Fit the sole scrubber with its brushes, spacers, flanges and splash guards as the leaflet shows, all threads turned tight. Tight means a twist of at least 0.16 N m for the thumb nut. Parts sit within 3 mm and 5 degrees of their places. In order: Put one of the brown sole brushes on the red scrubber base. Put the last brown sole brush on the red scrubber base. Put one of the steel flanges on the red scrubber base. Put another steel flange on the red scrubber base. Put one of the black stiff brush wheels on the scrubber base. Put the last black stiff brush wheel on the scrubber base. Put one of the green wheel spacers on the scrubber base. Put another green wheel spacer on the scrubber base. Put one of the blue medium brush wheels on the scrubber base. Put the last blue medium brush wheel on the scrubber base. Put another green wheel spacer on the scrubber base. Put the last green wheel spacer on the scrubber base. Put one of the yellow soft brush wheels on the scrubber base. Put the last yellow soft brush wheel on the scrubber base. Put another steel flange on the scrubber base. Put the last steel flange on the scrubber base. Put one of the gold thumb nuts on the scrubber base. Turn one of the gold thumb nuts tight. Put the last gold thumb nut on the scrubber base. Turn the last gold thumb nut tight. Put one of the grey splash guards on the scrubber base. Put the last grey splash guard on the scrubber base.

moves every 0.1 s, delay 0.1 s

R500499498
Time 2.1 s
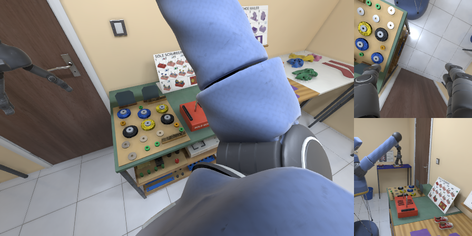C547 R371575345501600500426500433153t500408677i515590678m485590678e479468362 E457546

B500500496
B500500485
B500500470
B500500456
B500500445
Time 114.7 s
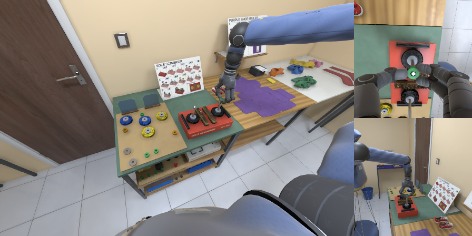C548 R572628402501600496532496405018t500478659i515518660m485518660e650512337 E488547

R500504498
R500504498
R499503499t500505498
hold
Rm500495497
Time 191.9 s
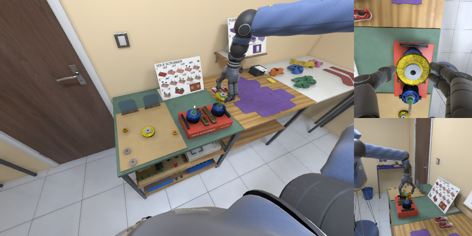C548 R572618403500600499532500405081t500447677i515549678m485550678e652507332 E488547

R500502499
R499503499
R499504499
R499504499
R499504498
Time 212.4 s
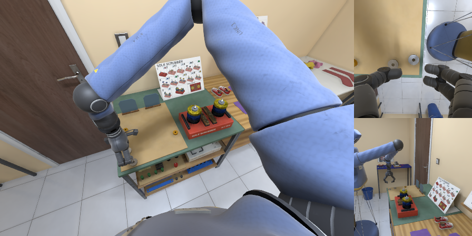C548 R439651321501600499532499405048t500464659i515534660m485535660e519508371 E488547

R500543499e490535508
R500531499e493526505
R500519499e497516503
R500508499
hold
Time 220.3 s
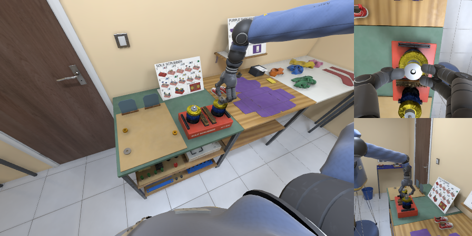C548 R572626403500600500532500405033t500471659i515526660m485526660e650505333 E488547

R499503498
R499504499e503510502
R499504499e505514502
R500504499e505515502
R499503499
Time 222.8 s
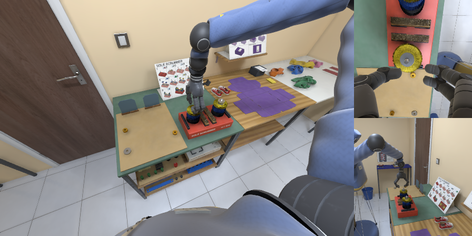C548 R521625380501600500532500405049t500464659i515535660m485534661e619499355 E488547

R449514476e456505522
R449514476
R449514477
R450514477e452511519
R450514477e450509516
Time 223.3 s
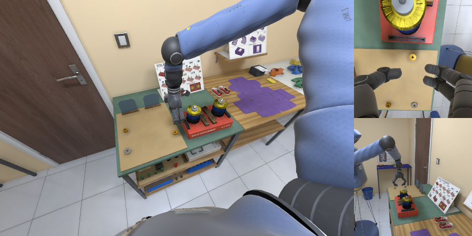C548 R495633369501600500532499405049t500464659i515535660m485534661e593501367 E488547

R450514476e449510514
R449514476e448512512
R449514477e448513510
R450514477e448514508
R450514476e448515506
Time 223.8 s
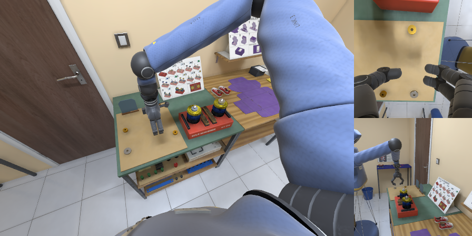C548 R469641357501600500532499405049t500464659i515535660m485534661e563505374 E488547

R450515477e446516503
R451517477e447518501
R451519477e449520500
R453523478e449523498
R456527480
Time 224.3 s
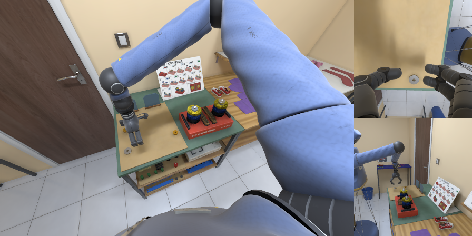C548 R443651346501600499532499405049t500464659i515535660m485534661e534513376 E488547

R464531483
R474533487
R486527493
R495518497
R499507499
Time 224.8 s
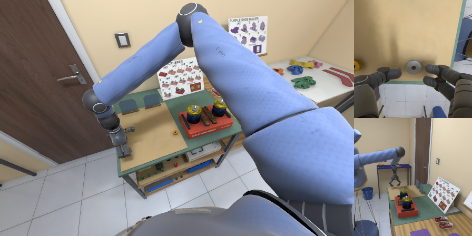C548 R427667339501600499532499405049t500464659i515535660m485534661e514527375 E488547

R500502499
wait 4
R500499499
hold
R500499499
hold
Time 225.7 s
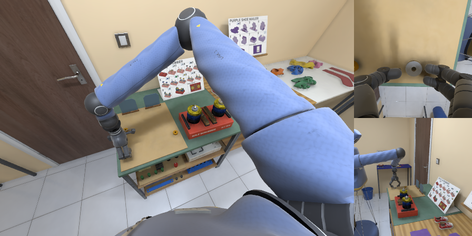C548 R426669339500600500532500405049t500464659i515535660m485534661e514529375 E488547

R500499499
hold
R500500499
R499502500
R499504500
R499505499
R500505499
R500504499e499502500
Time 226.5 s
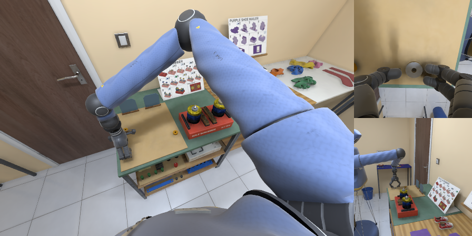C548 R426670339500600500532500405049t500464659i515535660m485534661e513530375 E488547

R500504499
R499504499
R499503499
hold
hold
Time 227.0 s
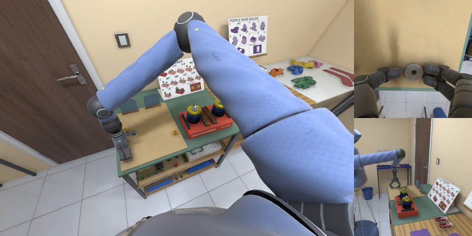C548 R427673339500600500532500405049t500464659i515535660m485534661e513531375 E488547

hold
Rt500505500i500495500m500496500
hold
hold
Rt500506500i500495500m500495500
Ri500495500m500495500
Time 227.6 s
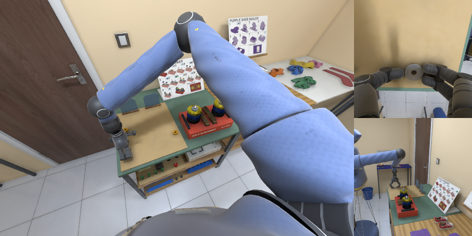C548 R426673339500600500532500405040t500468659i515530660m485531660e513531375 E488547

Rt500504500i500495500m500495500
Rt500499500i500495500m500498500
Rt500501499i500498499m500497499
R499497499t500502498m500498498
R499493499t500504498i500498498m500497498
R502485501i500497499m500496499
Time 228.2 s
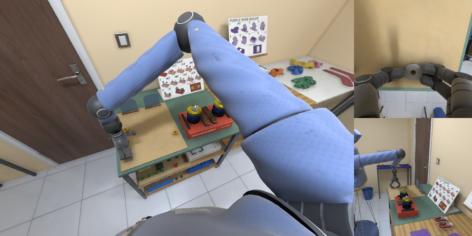C548 R426673339500600500532500405034t500471659i515526660m485527660e513531375 E488547

R507475503t500504499
R517468507t500505498
R530465513t500506498i500495498m500495498e537474504
R540466519m500494498e549472505
R545469521t500507497m500494497e553475504
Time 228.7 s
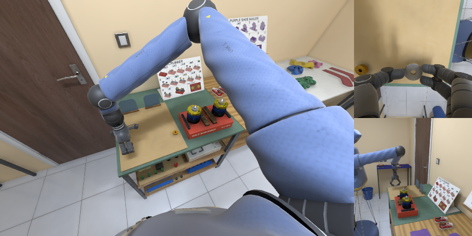C548 R434660342500600500532500405033t500471659i515526661m485527661e523521376 E488547

R547473522i500494498m500493497e556479503
R547475523t500508496e557481501
R547477522i500493497m500492497e555483498
R547476522e557484496
R547476522t500510496i500492497e557484493
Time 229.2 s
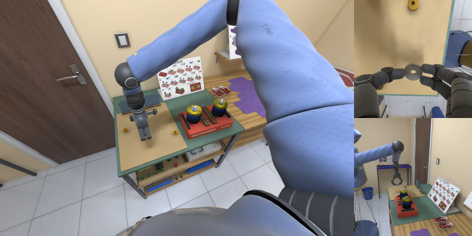C548 R458646354499600500532500405033t500471659i515526661m485527661e552509376 E488547

R547476522e555483490
R547476523
R547476523
R548476522
R548476522e552489481
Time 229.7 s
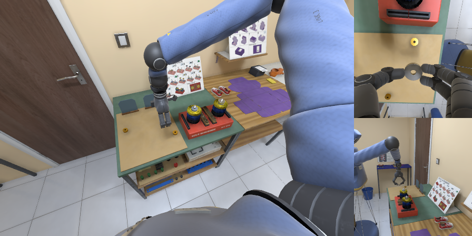C548 R483634366499600500532500405033t500471659i515526661m485527661e583501370 E488547

R547476522e550490480
R546475523e548491479
R547477523e546494478
R548479523e545496477
R546484521e540500479
